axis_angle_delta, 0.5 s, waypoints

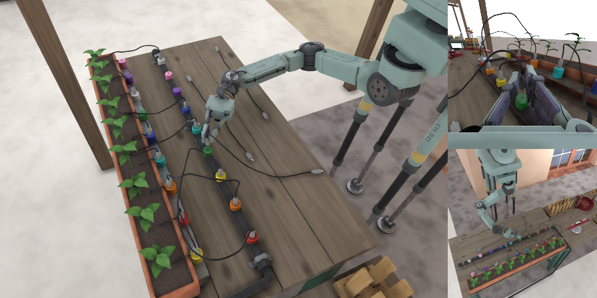R 783 -127 104, 65 76 -5, 76 -65 2, 11. Base. Camera 1009 486 841, -26 -57 -78, -91 41 0

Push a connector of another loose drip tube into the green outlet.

position: 0.1 0.0 -2.3; rotation: -0.90 0.34 0.26 0.4; gripper: 0.0
base: 0.0 0.0 0.0
